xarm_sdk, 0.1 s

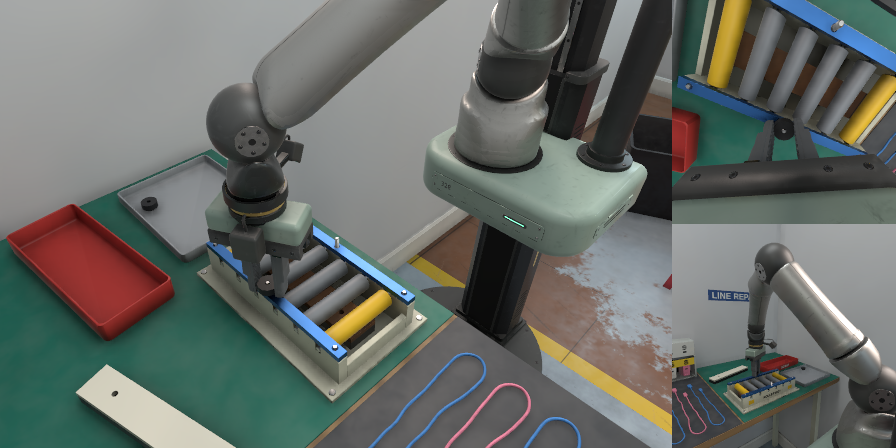R 550 5 73, 0 0 -100, -51 86 0, 24. Base. Camera 786 392 539, -52 -57 -64, -73 68 -1
arm.set_servo_cartesian([549.7, 5.1, 72.7, -179.8, 0.1, -149.4])
arm.set_gripper_position(185)
base.move(0.0, 0.0, 0.0)

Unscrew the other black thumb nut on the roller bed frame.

arm.set_servo_cartesian([549.6, 5.2, 72.6, -179.8, 0.1, -120.1])
arm.set_gripper_position(0)
base.move(0.0, 0.2, 0.0)
